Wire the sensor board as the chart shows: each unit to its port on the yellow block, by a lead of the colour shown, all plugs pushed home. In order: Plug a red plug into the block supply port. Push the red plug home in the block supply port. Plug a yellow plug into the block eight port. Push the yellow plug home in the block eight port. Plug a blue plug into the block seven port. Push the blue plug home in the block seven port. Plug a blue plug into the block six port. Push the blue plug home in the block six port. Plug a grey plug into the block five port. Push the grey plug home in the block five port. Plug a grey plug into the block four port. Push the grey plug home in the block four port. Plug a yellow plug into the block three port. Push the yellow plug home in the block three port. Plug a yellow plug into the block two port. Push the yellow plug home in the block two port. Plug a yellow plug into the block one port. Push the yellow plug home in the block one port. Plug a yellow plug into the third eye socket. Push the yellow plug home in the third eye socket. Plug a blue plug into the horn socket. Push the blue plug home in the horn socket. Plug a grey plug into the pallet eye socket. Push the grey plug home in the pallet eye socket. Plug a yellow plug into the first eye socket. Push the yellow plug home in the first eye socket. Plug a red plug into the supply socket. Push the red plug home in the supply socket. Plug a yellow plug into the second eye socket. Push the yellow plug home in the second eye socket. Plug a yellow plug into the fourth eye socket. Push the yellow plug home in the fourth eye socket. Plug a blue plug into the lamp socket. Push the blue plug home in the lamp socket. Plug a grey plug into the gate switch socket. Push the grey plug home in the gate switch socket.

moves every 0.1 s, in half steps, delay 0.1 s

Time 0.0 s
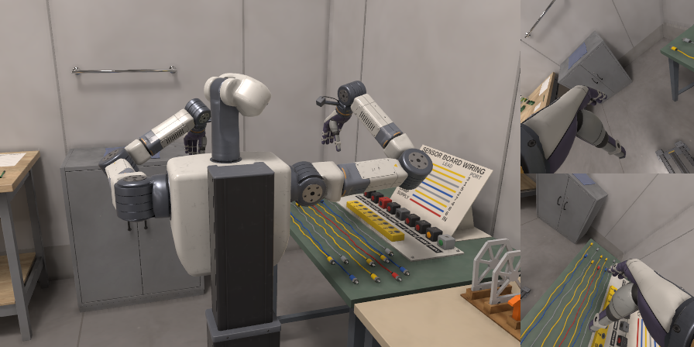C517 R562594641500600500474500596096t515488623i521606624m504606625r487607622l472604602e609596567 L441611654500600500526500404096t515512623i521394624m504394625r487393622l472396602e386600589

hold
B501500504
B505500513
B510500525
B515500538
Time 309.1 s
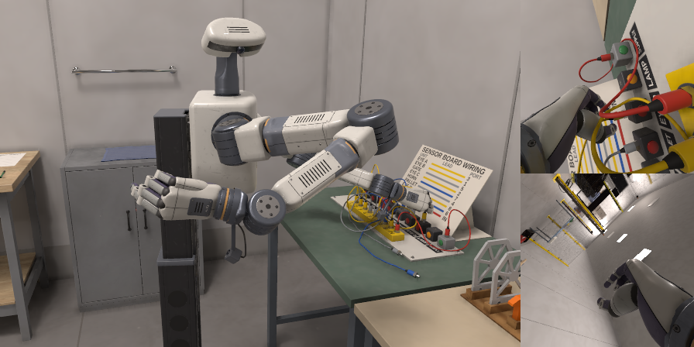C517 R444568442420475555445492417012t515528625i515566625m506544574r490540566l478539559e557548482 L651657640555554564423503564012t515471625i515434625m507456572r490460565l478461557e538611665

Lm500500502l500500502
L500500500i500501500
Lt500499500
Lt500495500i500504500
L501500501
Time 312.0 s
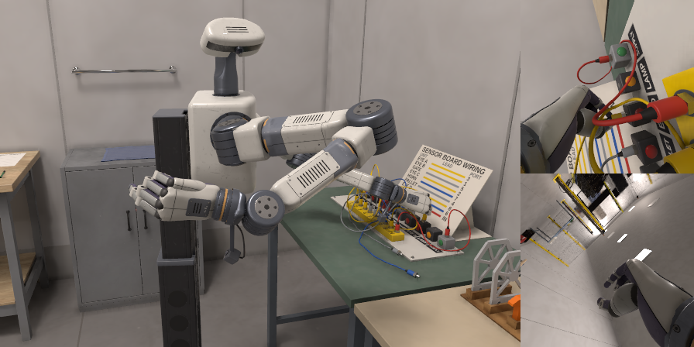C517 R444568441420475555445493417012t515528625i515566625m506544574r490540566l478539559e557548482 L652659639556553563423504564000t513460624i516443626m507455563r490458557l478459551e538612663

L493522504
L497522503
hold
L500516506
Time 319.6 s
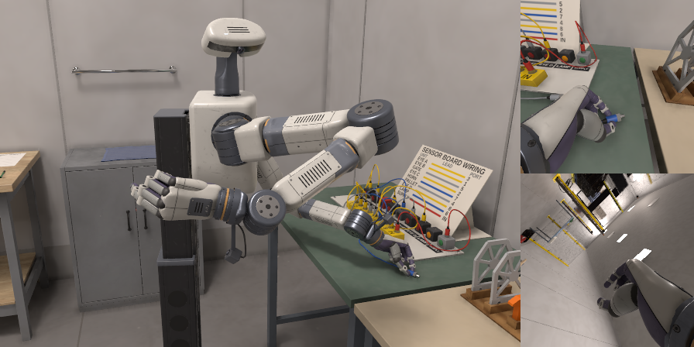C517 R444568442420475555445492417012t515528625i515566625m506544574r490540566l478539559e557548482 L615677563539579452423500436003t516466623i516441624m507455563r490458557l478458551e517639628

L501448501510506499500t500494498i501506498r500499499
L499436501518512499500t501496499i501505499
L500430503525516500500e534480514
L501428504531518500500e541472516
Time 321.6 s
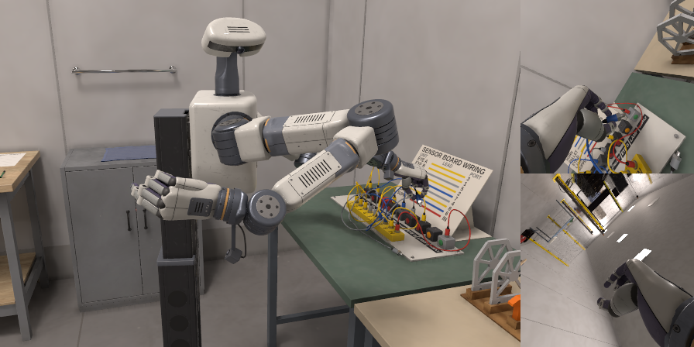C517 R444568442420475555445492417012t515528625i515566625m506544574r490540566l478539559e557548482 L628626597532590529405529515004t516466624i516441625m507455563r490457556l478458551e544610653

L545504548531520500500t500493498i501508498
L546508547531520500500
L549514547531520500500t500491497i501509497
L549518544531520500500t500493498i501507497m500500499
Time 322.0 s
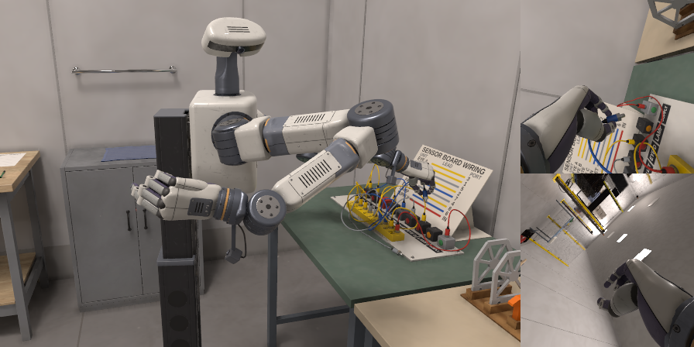C517 R444568442420475555445492417012t515528625i515566625m506544574r490540566l478539559e557548482 L639627608537582544409523535004t516467624i516441625m507455563r490457556l478458551e546603658

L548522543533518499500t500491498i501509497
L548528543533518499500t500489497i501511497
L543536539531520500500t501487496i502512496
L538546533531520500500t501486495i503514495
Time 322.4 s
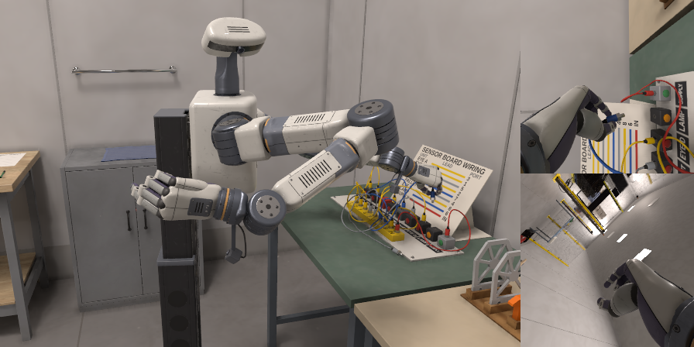C517 R444568442420475555445492417012t515528625i515566625m506544574r490540566l478539559e557548482 L649632618544569557415512551003t516466624i516441625m507455562r490457556l478458551e547600659

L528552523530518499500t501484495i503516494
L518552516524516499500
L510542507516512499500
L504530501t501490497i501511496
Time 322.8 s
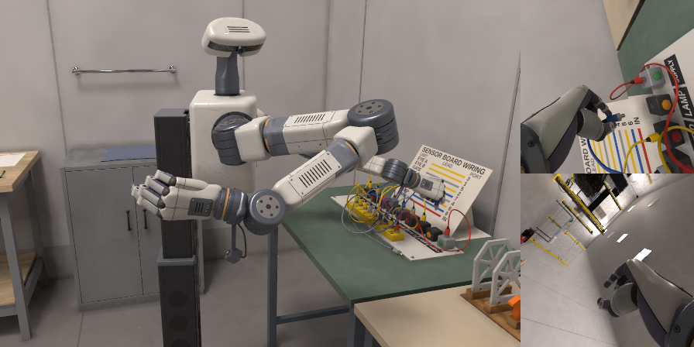C517 R444568442420475555445492417012t515528625i515566625m506544574r490540566l478539559e557548482 L655642623552557564422501563003t516466624i517441625m507455562r490457556l478458551e547600658

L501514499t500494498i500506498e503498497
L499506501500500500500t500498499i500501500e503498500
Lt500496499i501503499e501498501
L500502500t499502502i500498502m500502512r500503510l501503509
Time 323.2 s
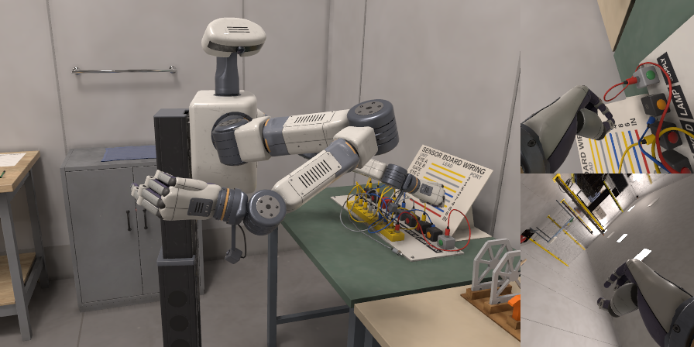C517 R444568442420475555445492417012t515528625i515566625m506544574r490540566l478539559e557548482 L655645623553556564423500564000t516460622i517447623m507455562r490457556l478458551e547601657

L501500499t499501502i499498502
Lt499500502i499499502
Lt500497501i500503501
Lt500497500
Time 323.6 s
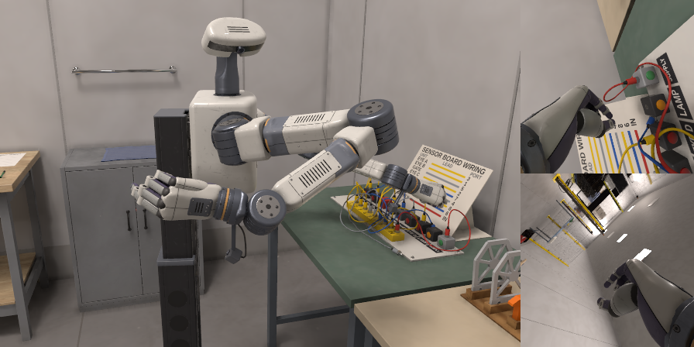C517 R444568442420475555445492417012t515528625i515566625m506544574r490540566l478539559e557548482 L656645622553556564423500564000t515461625i516445626m507457574r490460566l479461560e547601657

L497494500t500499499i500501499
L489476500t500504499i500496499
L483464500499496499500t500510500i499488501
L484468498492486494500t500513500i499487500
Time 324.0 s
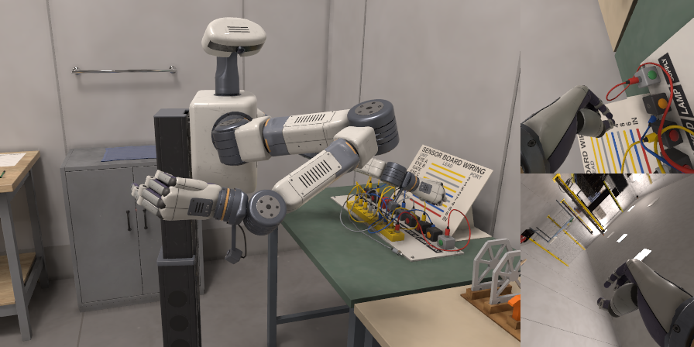C517 R444568442420475555445492417012t515528625i515566625m506544574r490540566l478539559e557548482 L654642622553556564423500564000t515462624i516445625m507457574r490460566l479461560e547600658

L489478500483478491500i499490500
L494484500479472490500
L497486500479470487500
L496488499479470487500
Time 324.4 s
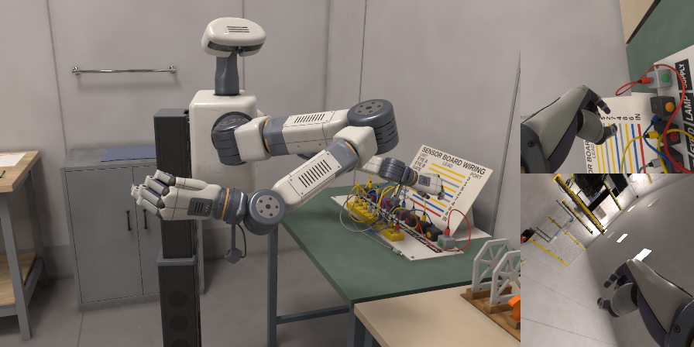C517 R444568442420475555445492417012t515528625i515566625m506544574r490540566l478539559e557548482 L652637623546561565414513549013t515473624i515433625m507457574r490460566l479461560e547602658

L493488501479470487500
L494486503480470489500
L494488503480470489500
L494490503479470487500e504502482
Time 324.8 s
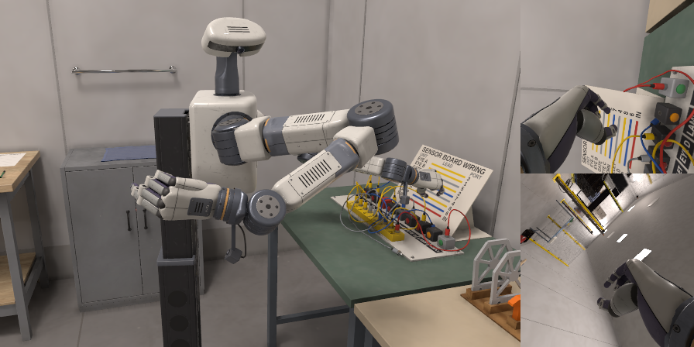C517 R444568442420475555445492417012t515528625i515566625m506544574r490540566l478539559e557548482 L650634623537567564407527526014t515473624i515433626m507457574r490460566l479461560e547604654

L493488501479470487500
L493486504479470487500
L491490506480470489500
L490490507480470489500
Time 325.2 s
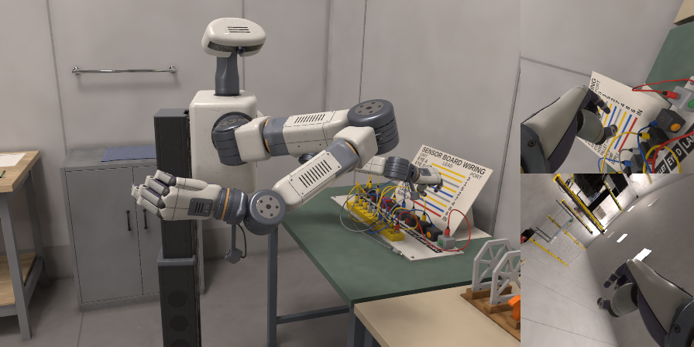C517 R444568442420475555445492417012t515528625i515566625m506544574r490540566l478539559e557548482 L648632623530574560407538500014t515473624i515433626m507457574r490460566l479461560e547605650

L491490508479470487500
L493492507479470487500
L493494510477470488500
L491496511477470488500
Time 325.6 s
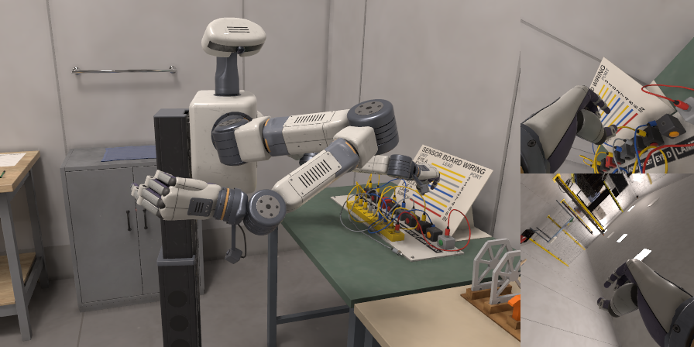C517 R444568442420475555445492417012t515528625i515566625m506544574r490540566l478539559e557548482 L646631625525581553414544473014t515473624i515433626m507457574r490460566l479461560e548606645

L491498511480470489500
L491498511480470489500
L491500511479470487500
L491502514479470487500
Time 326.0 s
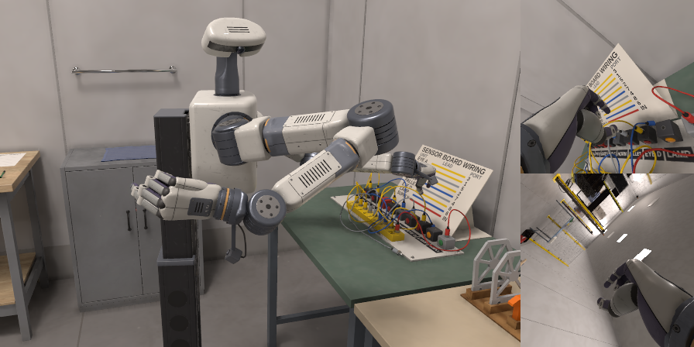C517 R444568442420475555445492417012t515528625i515566625m506544574r490540566l478539559e557548482 L644630627521587545427545449014t515473624i515433626m507457574r490460566l479461560e548607642

L493504513479470490500
L491504511479470490500
L491506511479470487500
L494508511479470487500
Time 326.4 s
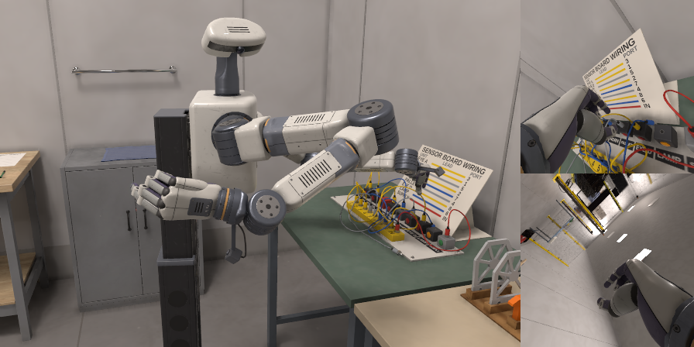C517 R444568442420475555445492417012t515528625i515566625m506544574r490540566l478539559e557548482 L643631629520592535444540427014t515473624i515433626m507457574r490460566l479461560e548607638

L496508510479470487500e504494490
L494508508479470487500
L493510510480470489500
L494512508479470490500
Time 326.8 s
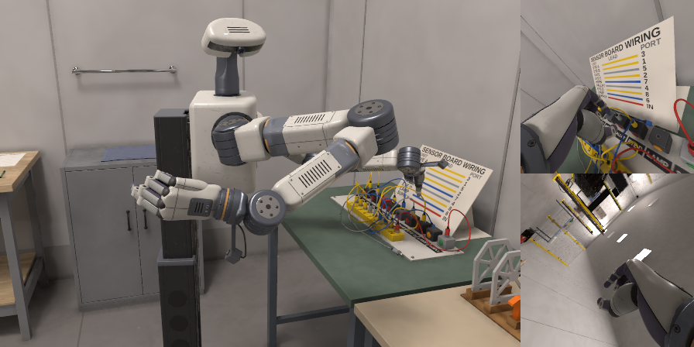C517 R444568442420475555445492417012t515528625i515566625m506544574r490540566l478539559e557548482 L641634631523594524469530410014t515473624i515433626m507457574r490460566l479461560e549607635

L496512507477472488500
L497512506479470487500
L496514507480470489500
L496512504477472488500
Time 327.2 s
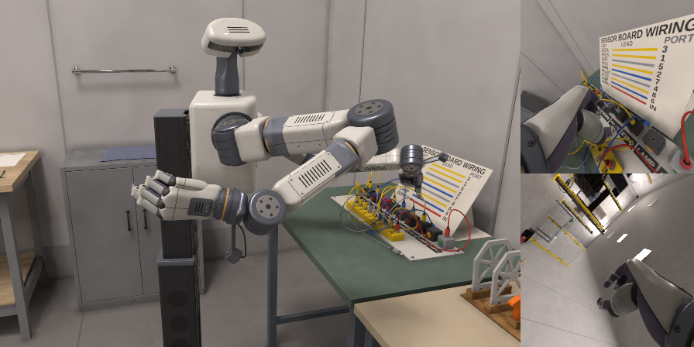C517 R444568442420475555445492417012t515528625i515566625m506544574r490540566l478539559e557548482 L641636632527595515489518402014t515473624i515433626m507457574r490460566l479461560e549607633

L496514504477472488500
L497518503480472489500
L497522503483476491500e503494500
L499530501490486496500e503494509
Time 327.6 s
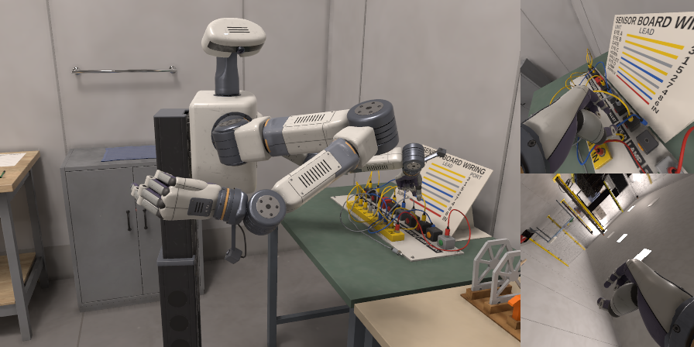C517 R444568442420475555445492417012t515528625i515566625m506544574r490540566l478539559e557548482 L640640633533594506510503401014t515473624i515433626m507457574r490460566l479461560e549607631

L500530503497494497500
L500520503
hold
hold
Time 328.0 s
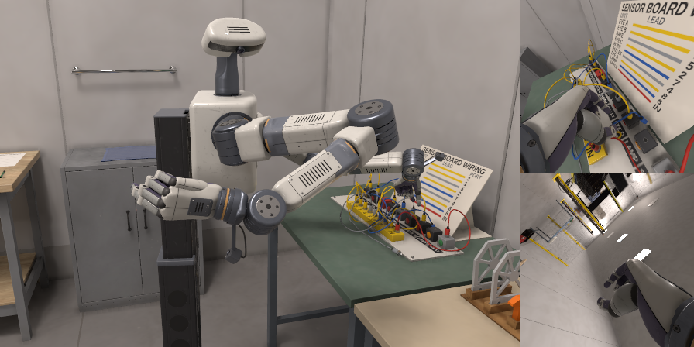C517 R444568442420475555445492417012t515528625i515566625m506544574r490540566l478539559e557548482 L640645633534594505515500401014t515473624i515433626m507457574r490460566l479461560e549607632

hold
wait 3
L506512500t500498500i500502500
L510526502t500494499i500506499m500500499r500499499l500499499
L511532500t500497499i500503499m499500500r500499500e509484497
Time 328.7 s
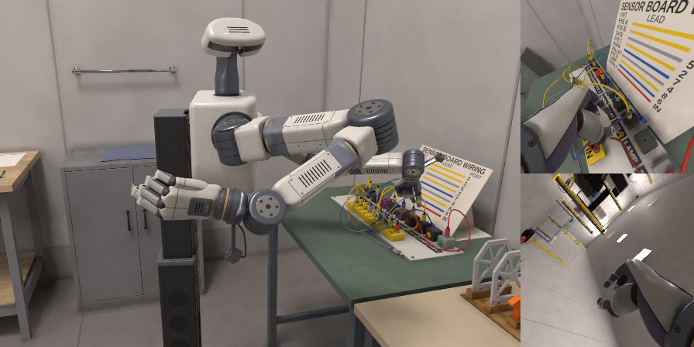C517 R444568442420475555445492417012t515528625i515566625m506544574r490540566l478539559e557548482 L641646633534594505515500401012t515473624i515434626m507457574r490460566l479461560e549606632

L511530500t499500500i499500500r500500501l501500500e511480500
L510524502t500502501i500498501l500500501e509482497
L506518500e506490494
L503508500
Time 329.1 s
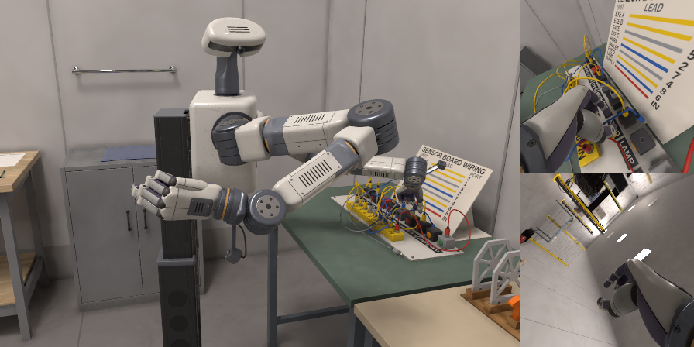C517 R444568442420475555445492417012t515528625i515566625m506544574r490540566l478539559e557548482 L643652633534594505515500401011t515471624i515435626m506457574r490460566l479461560e551603630

hold
hold
Lt500494500i500506500
hold
Li500507500
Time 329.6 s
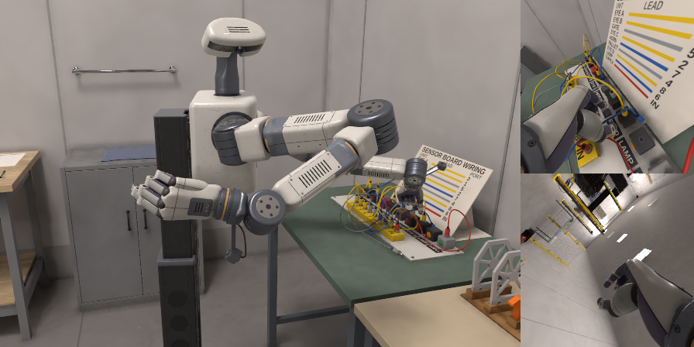C517 R444568442420475555445492417012t515528625i515566625m506544574r490540566l478539559e557548482 L643653634534594505515500401007t515469625i516437626m506457574r490460566l478461560e551602630

Lt500495500i501507500
Lt500495500i501507500
Lt500495500i501507499
Lt500495500i501507498
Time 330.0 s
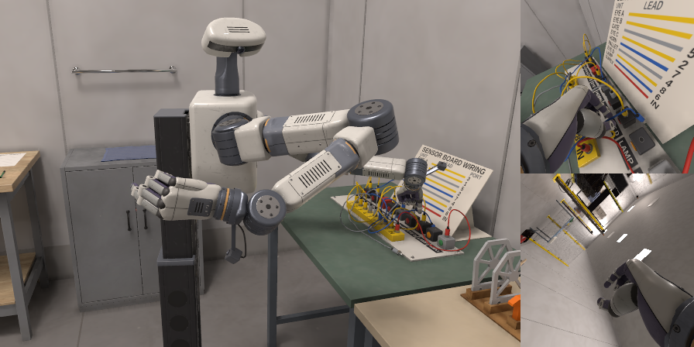C517 R444568442420475555445492417012t515528625i515566625m506544574r490540566l478539559e557548482 L643653634534594505515500401000t515463625i516445626m506457574r490460566l478461560e551602630

Lt500494499i501507498
Lt500493499
Lt500495499i501505499
Lt500489497i501510497m501500498r500500498l500500498
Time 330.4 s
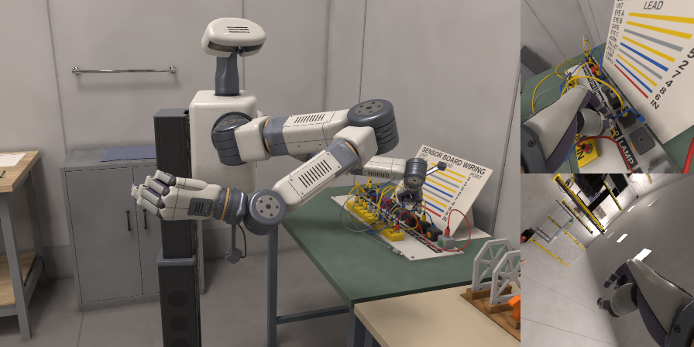C517 R444568442420475555445492417012t515528625i515566625m506544574r490540566l478539559e557548482 L643653634534594505515500401000t515461625i516446626m506457574r490460566l478461560e551602630

Lt501484495i502515495m501500497r500500497l501500497
Lt501483494i503516494m500500497r500500497
Lm500500497r500500497l501499497
Lm500500497r500500497
